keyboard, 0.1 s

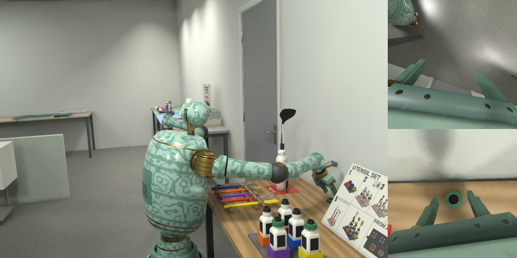R 672 649 1725, 47 87 18, 37 -1 -93, 62. L -198 538 2410, 0 100 0, -35 0 94, 110. Base. Camera 1502, -1 16 99, 100 5 0

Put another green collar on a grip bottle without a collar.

-
